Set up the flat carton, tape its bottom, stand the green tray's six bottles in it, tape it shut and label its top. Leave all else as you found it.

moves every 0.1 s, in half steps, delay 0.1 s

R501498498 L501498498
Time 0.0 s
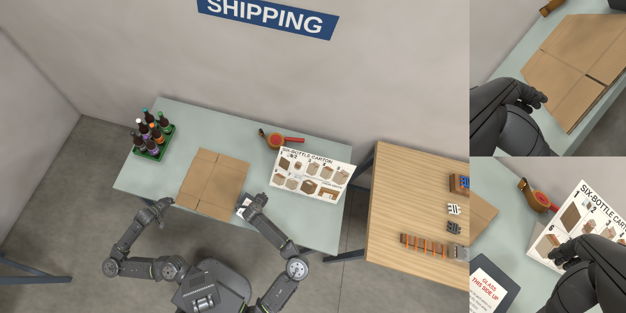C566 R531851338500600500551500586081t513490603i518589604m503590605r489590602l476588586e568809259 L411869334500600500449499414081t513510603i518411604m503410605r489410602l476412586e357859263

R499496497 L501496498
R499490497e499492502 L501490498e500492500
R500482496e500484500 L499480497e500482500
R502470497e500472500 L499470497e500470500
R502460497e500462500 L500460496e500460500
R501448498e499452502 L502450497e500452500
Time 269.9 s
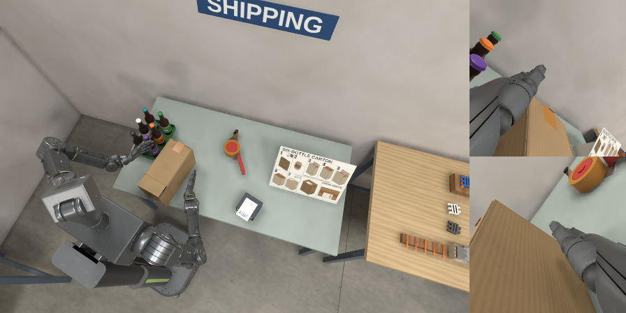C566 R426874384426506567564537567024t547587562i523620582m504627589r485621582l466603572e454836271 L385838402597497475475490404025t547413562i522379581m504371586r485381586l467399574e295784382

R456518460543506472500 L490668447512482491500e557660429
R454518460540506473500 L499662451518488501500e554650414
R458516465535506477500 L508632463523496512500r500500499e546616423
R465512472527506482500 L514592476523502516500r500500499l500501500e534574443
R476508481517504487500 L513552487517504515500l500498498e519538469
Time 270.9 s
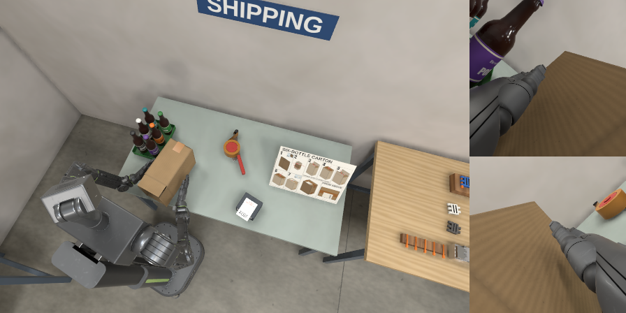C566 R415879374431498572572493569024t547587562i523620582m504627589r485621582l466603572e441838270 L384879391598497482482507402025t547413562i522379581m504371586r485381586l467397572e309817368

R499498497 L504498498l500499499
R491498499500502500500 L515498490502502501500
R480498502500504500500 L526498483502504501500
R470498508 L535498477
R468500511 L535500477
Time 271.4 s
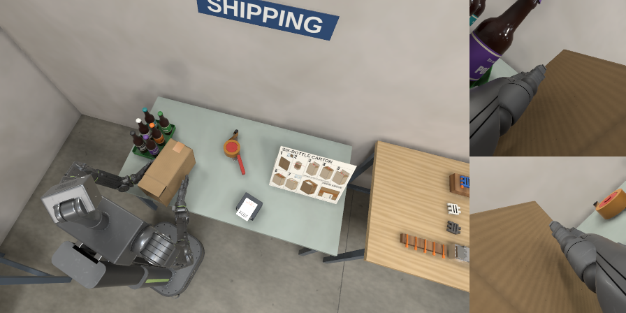C566 R414879374431498572572493569024t547587562i523620582m504627589r485621582l466603572e440839270 L385879390598498482482507402025t547413562i522379581m504371586r485381585l467397571e309817368

R468500514 L532500477
R474498512 L527500482
R480498509 L523498486
R485498505m500501499 L516498489r500498497
R489496503m500500499 L512494491r500499498
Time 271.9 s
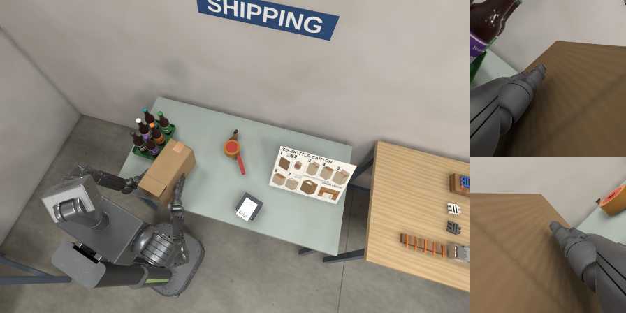C566 R408879377432498573573494568024t547587562i523620582m504628586r485621582l466603572e435839273 L391879387598498481481507402026t547413562i522379581m504371585r485379583l467397571e311819367

R492490502 L509490493
R495476501m500497503r500499501 L506478494r500500499
R496464500m500496503 L505466496m501502503r501503503
R496460500502498501500m500496503r500499502 L504458493m501503503r501501500
R497460498i500498502m500498500r500499502 L506458494m501503503r501503502
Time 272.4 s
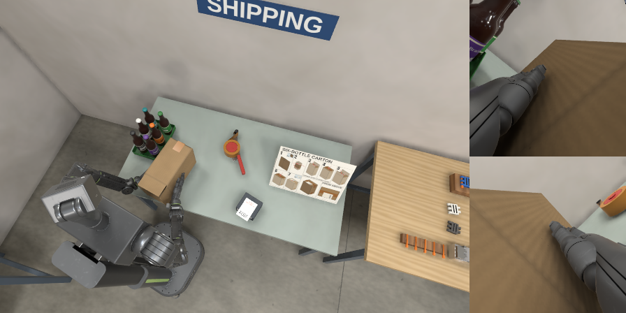C566 R408877377433498574574494567026t547587562i523621580m503630585r485622581l466603572e434839271 L392877386598499482482507402027t547413562i522379580m503369583r484377581l467397571e310818367

R499464502i500498503m501496503r500499501 L507464497i501501501m501504504r501501499
R501468505m501497501r500499501 L511468502r502504502
R511472516500498500500m501498500 L519470511498504499500m501503504r502502500
R520470526496498502500m501497502 L529468522496504500500i500501501r501500498
R529460536490498505500i500498502 L538460534490504505500i500502502m501504505r501501501
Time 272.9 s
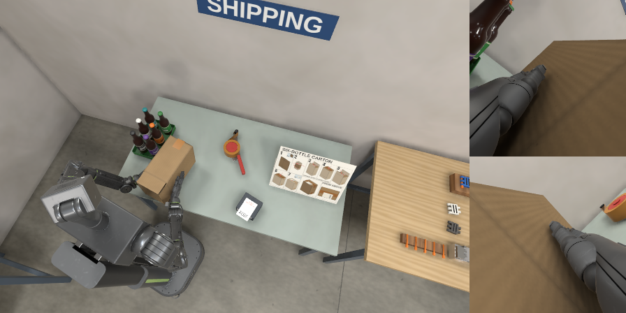C566 R408871378433498574574494567026t547587562i523622580m504630583r485622581l466603572e435839268 L393871387598498482482506402026t547413562i523379580m503370584r485378580l467397571e306814369

R537448543481498512500i500498503 L542448542481506512500m501505506e492458537
R543438549475498515500r500498502 L548438548475506515500e487448541
R543432552470498519500i500496505m500497504 L551432552468506518500r500502503e487444541
R544430555467500520500i500495505 L552432553465504519500m501505506e489446538
R545430557464500521500i500495506m500497505r500498502 L554432554464504521500
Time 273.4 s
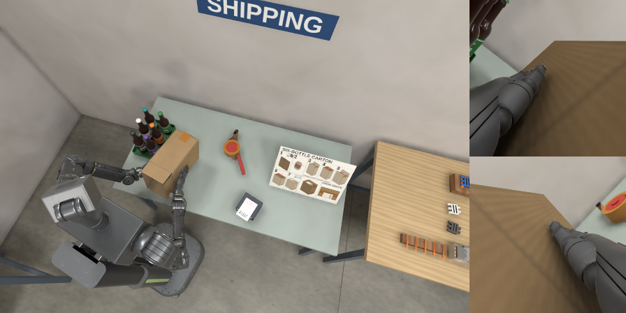C566 R415862386434503575575507566026t547587562i522622580m504629583r485622581l466603572e436839268 L400862395598502481481493402026t547413562i523379581m503370584r486378580l467397571e304807375

R545434557463500522500i500496504 L551432554464504521500i500502502r500502503
R543436556463498522500i500497503m500497505r500498502e479500558 L551434554463506522500m501505505
R541438555462498524500i500496504r500498503e501498568 L550436553463506522500i500502503r499502503
R540442557462498524500i501497503m500496505e526494577 L551440552462506521500i500502503m501505505r499502503
R539446556462500524500m500496505r501499502e544490582 L548444548462506521500i500502502m501506507r499501502
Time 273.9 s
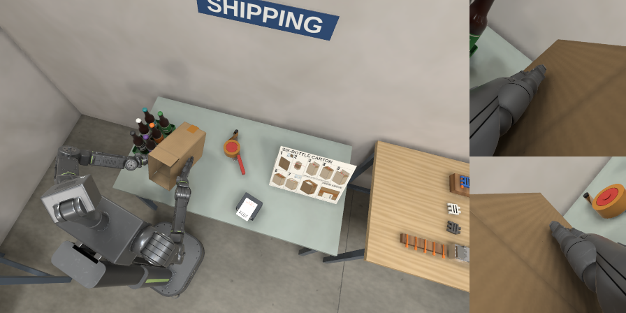C566 R424851397433511574572533561025t547587562i522621581m504630585r485621582l466603572e431839276 L408851407597512479484467407026t547413562i523380581m504370584r485378580l467397571e303798381

R537450555462500524500i501497503r501499501e558484586 L548448545462508521500i500501502m502507507r500503503
R532456552462500524500r501498502e564480588 L543452545461508523500
R527460549463500522500i501496504m500496505r500497503e568474585 L537458543463506522500r500503504
R516472535473500518500m500495506r500499501e551478566 L528468531472504516500i500503503m501507508r500502503
Rr500498502 L517478518m501507508r500503504
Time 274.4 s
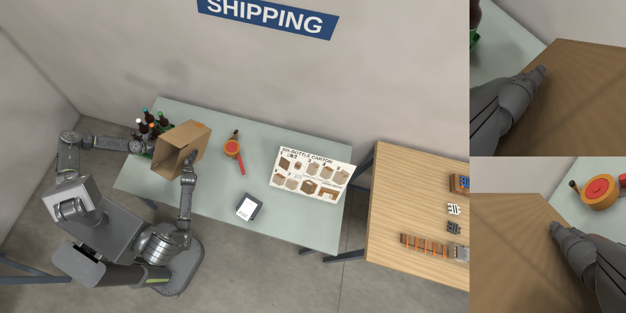C566 R431843407432519571567555549026t547587562i523621580m504630584r485622582l466603572e439836291 L415843416595518474488445418026t547413562i523379581m504370584r485378581l467397571e312781393

Ri500495505m499494506 Lm501508508
L505492496497504501500i500501501
Ri500495505
Ri500495505 Lm501507507r500503503
Ri500495506 L509496493i500501500m501508508
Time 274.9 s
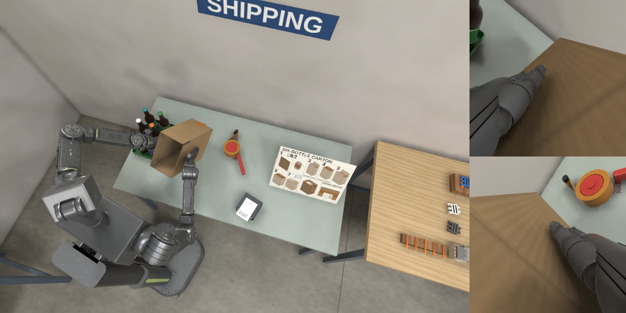C566 R433841410432522570565563542025t547587562i522620581m504629585r485621582l466603572e443835295 L417841420593522472492436423025t547413562i522380582m504371585r485378582l467397571e316774396

R496496502501496503500 L509496496498504499500i499500500
R502492513492496509500i500496505e523486528 L515490507488504504500
R506486525481496516500i501497504e542474551 L519484519477504512500i500501501
R509486536470498522500r500500501e555462568 L523482528467504515500i500501500
R510486538466498526500i501497503e558454575 L523484532463504520500e565448520
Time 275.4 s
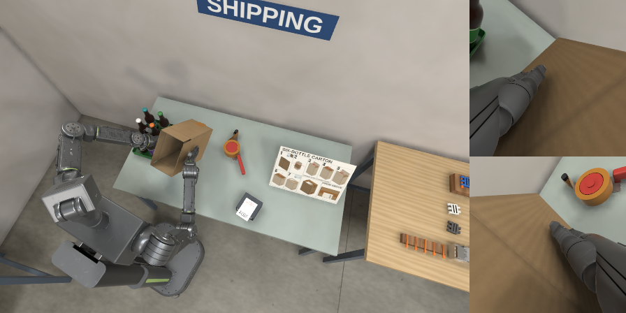C566 R433840412432523569563566540025t547587562i522621582m504629585r485621582l466603572e445833298 L417840421593523470493433426025t547413562i522380582m503371585r485378582l467397571e318771397

R506490536463498527500i500496504r500499501e555448575 L520488533462506521500i500501501e559464514
R501494533463498527500e550446572 L515494530461506523500i501500501m502508509e553482509
R494498529463498527500e542444570 L510500527462504524500e549500508
R492504528465500528500e534444567 L507504523462504521500i500501502e544514505
R489510526465500528500m499495505e527444563 L504510521462504521500i500501501e542528504
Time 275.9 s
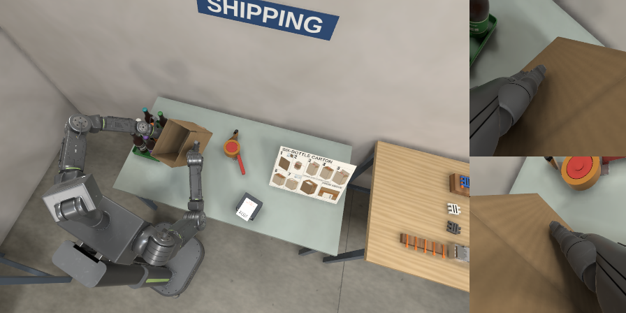C566 R435839418428529564552583521024t547587562i522620583m504629586r485621584l466603572e455825311 L419839428588528463503417445026t547413562i523379581m504370584r485378581l467397571e329762400

R488516523465500528500i500497502e522444560 L501516517463504520500i500501501m501508509e541538501
R483520520466500526500i500498502m498496505r500501498e514444558 L499520513463504520500r500504505e542546500
R482520517468500525500i500498501e509446555 L494522510465502519500e542552497
R478522513472500523500i501498501m499496504r500501497e502450550 L491524507467502515500i500501502m501510510e540554496
R476524509476500521500i501498500m499497504r500501497e498458543 L489524503471502513500r500504504e534554495
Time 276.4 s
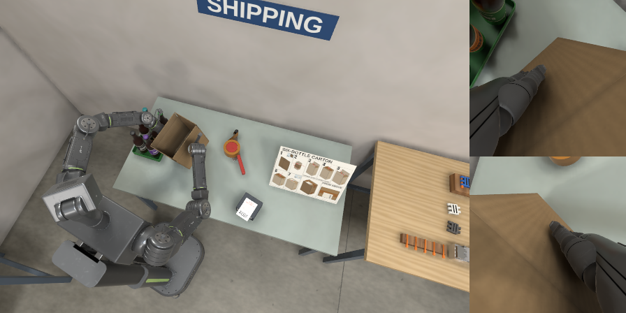C566 R434843423425532557539592499024t547587562i522620583m503629586r485620584l466603572e459815321 L418843433583532454516408465026t547413562i523379581m504370584r485377581l467397571e336767401

R475522503484500516500i501499499e496470530 L488522497479502508500m501510510e522548495
R473518498i501499499m499496504r500501497e497484517 L486520492i500503503m501509509r500504504e508540495
R479516497i500498500r500499499e498492508 L488520488i500500499m501509508e500534496
R484518495i500496503m499495505r499501497e498496503 L493522489i500501501e501532494
R489522496i500497503m499493507r500499501e495498504 L499524490i500499498e506534494
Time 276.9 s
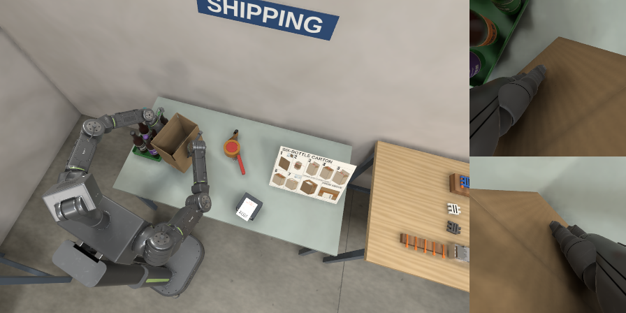C566 R430848424422533554531594488027t547588562i523622578m504631583r485623579l466603572e460810326 L415848434580532450524406477024t547413562i522381583m504372586r485379583l467397571e339774400

R492528498i500497504m499493508r500499502 L502528492i500499499m501509508e511538493
R494534499r500499503 L504534493m501508508e515544490
R496538500t500500501i500497505 L504540493r501502502e519546488
R495532497m499492509 L507532492
R495524497m499491509r500499502 L507524492
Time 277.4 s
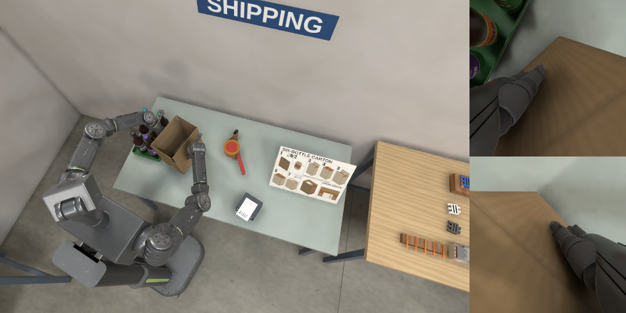C566 R429853424422533554531594488026t547587562i523621579m504631583r485622580l466603572e459810326 L414853433580532449523406477025t547413562i523379581m504372586r485379583l467397571e340780399

Rt501500500i500496505 Lm501508508r500502502
Rt500500499i500498503 L507506492
R501504494i499498503m499493507 L503502495
R509502489t498501500m499493507 L495500501r499502503
R520502482t499501500 L483500509
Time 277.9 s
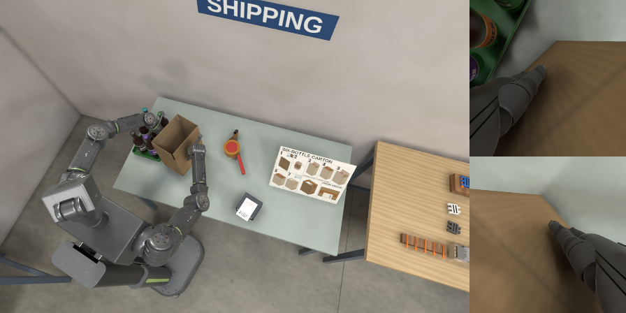C566 R429856423422533553532594488024t548587562i523620582m504627587r485622582l466603572e458810327 L413856434580533450524406476025t547413562i523379581m504372586r486379582l467397571e341782398

R531500476t496501501 L472500516m500507507r499501502
R539498470t498500500i500502498m499497503 L462498521r500499499
R543496467t500500501i500502497m500503498 L456496523m500501501r500498497
R533496473t502499500i500502497m501506494 L465496516m499494495
R520498482m501506494 Lm499493493r500498497
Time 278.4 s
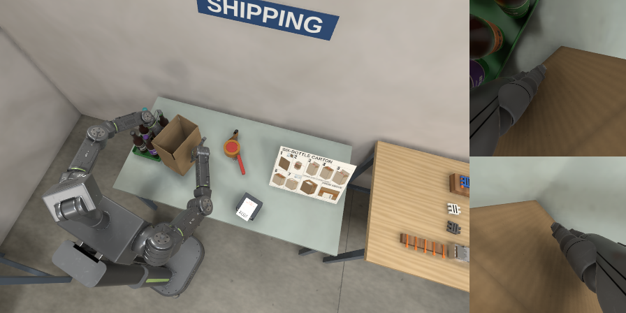C566 R435857420422532554530595489021t545588563i522619583m503623592r485622582l466603572e462813322 L409857437580531449522405477022t547413562i523379581m504379593r485380584l467397571e340784398

Lr500498497
Rm500502498 Lm500498497
hold
hold
R518492485504500498500
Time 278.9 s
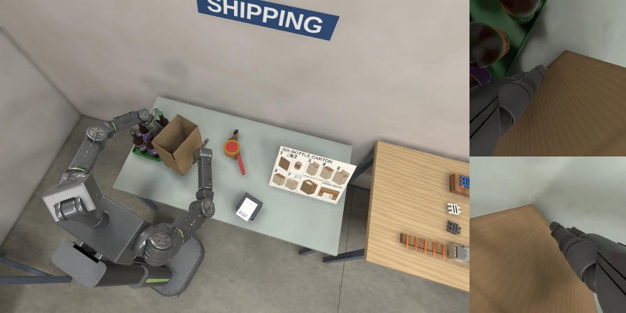C566 R437857418422531554530595489025t546587563i522620581m504629586r485622582l466603572e464813320 L406857439581531449522405478024t547413562i523379581m504374589r485381585l467397571e339785398

R541486471509500493500
R573476453516500489500
R597470435522500483500
R613464425526498480500e579506403
R621462419525496478500
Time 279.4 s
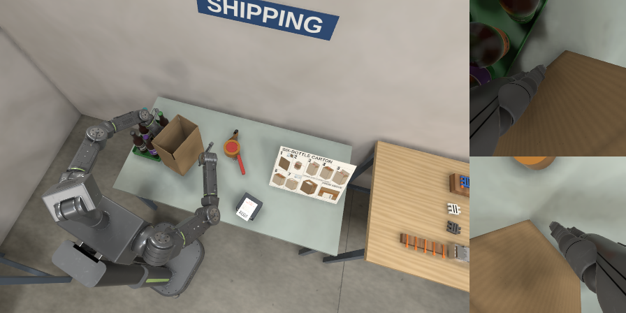C566 R446854413423531556535594495025t546587563i522620581m504629586r485622582l466603572e470815313 L406857439581531449522405478024t547413562i523379581m504374589r485381585l467397571e339785398

R622458417525494478500 L499498497
R620458421523492477500
R603464429519492481500
R583470443513492482500
R553480462509494489500
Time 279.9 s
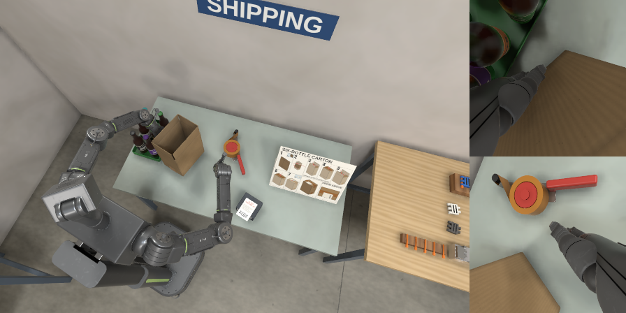C566 R470846397427534559549587511025t546587563i522620581m504629586r485622582l466603572e484814294 L406857439581531449522405478024t547413562i523379581m504373589r485381585l467397571e340785398

R527488479
hold
hold
hold
R499498497 L499496497
R499488497e502488504 L499488497e504498498
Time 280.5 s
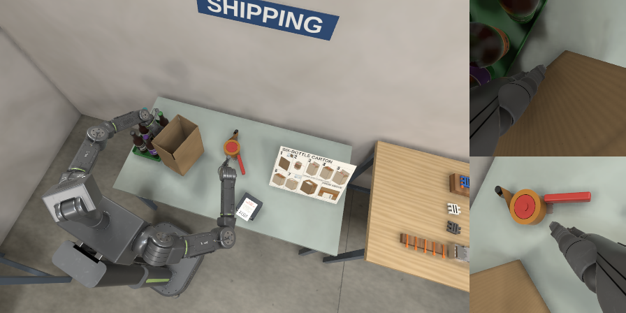C566 R475845394427535558552584515025t546587563i522620581m504629586r485622582l466603572e488812289 L406857439581531449522405478024t547413562i523379581m504373589r485380585l467397571e340785398

R499472497e502472504 L499472497e504482498
R499452497e502454504 L499452495e501464498
R499436497e501442505 L499434495e500446500
R499428497e501436505 L499426495e499436502
R499430497e501436505 L498428496e502436501
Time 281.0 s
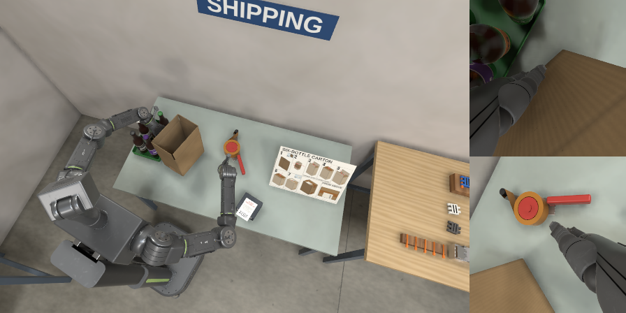C566 R475838394427535558552584515025t546587563i522620581m504629586r485622582l466603572e488807289 L406850439581531449522405478024t547413562i523379581m504373589r485380584l467397571e339780398

R499438497e500440504 L499438497e507442500
R498456499e497448505 L499454497e516456496
R498474499
hold
hold
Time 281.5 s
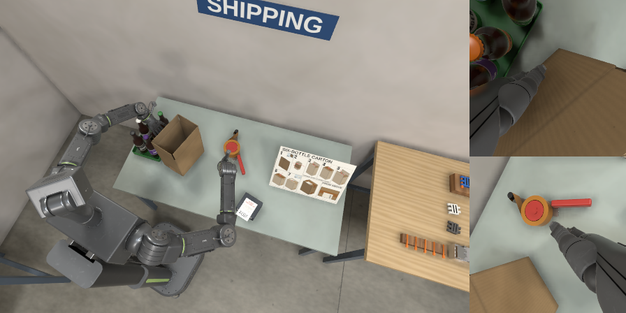C566 R475828394426535558552584515025t546587563i522620581m504629586r485622582l466603572e488796289 L406840439581531449522405478024t547413562i523379581m504373588r485380584l467397571e339769398

hold
hold
L503484502508508502500
L510470506517516503500
L517450515529528506500r500498497
L519436519538538507500
